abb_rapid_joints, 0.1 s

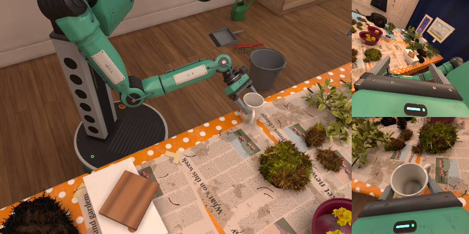R joints 21 -4 -30 84 -38 -73 -123, 700 -91 65, 74 -34 -58, -41 -91 1, 80. L joints 51 26 -15 101 -72 82 -12, 582 110 500, -2 -98 -21, -93 -6 36, 110. Torso joints 683. Camera 634 -930 888, -19 63 -75, 96 29 0
T_ROB_R: MoveAbsJ [21.4,-4.4,-30.2,83.5,-38.0,-72.6,-122.9], vmax, fine, tool0;
T_ROB_R: g_MoveTo 79.9;
T_ROB_L: MoveAbsJ [51.0,26.2,-15.2,101.4,-72.1,82.3,-12.3], vmax, fine, tool0;
T_ROB_L: g_MoveTo 110.0;
Set_torso [683.2];

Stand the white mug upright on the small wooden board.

T_ROB_R: MoveAbsJ [21.4,-4.3,-30.2,83.5,-37.9,-72.5,-123.0], vmax, fine, tool0;
T_ROB_R: g_MoveTo 69.9;
